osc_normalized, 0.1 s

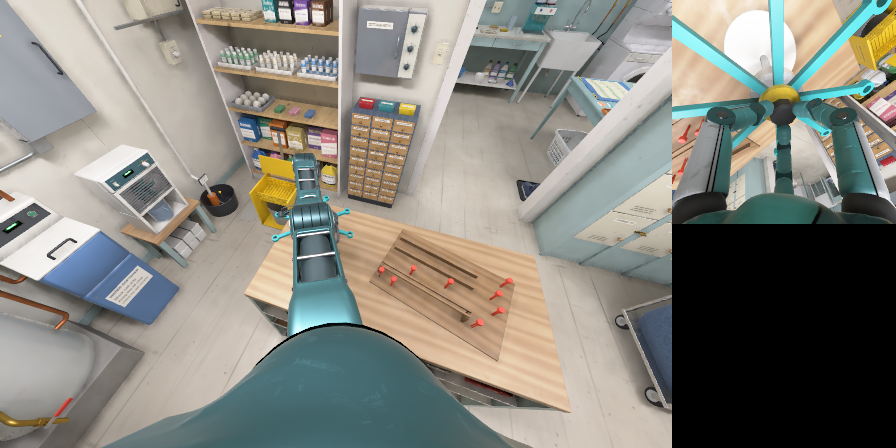R 644 128 1058, 28 -1 -96, 96 -1 28, 26, tips 0 -23 152, 18 10 151, -18 10 151. Base. Head 3 52. Camera 104 5 1713, 62 4 -79, 6 -100 0

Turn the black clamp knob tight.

[0.001, 0.002, 0.000, -0.002, 0.001, -0.325, 0.85, 0.000, 0.000, 0.000, 0.000, 0.000, 0.000, -0.003, -0.003, 0.006, 0.000, 0.000, 0.000, 0.000, 0.000]
